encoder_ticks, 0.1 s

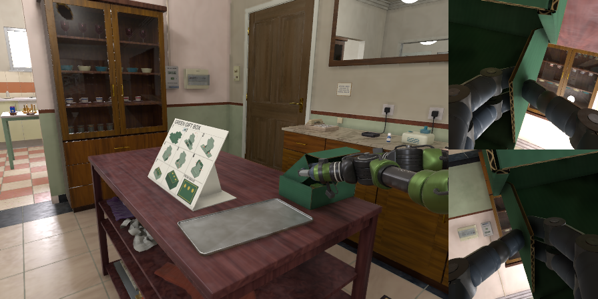R joints -31 -20 103 -75 -57 -6, 514 -111 130, 94 24 -26, -21 97 13, 0, tips 0 -6 144, 12 8 147, -12 8 146. L joints -27 -20 104 -75 -51 -8, 521 112 133, 92 -29 -25, 27 96 -13, 0, tips 0 6 144, 12 -8 146, -12 -7 146. Torso joints 694. Base. Camera -118 848 431, 83 -51 -24, -53 -85 1
1697,1822,3222,1192,1394,1976,0,0,-6,144,12,8,147,-12,8,146,1736,1819,3228,1196,1466,1954,0,0,6,144,12,-8,146,-12,-7,146,694,0,0,2048

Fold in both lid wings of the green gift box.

1697,1823,3222,1192,1397,1975,0,0,-8,144,12,10,147,-12,11,146,1735,1821,3223,1194,1469,1953,0,0,-16,131,12,14,134,-12,14,134,694,0,0,2048
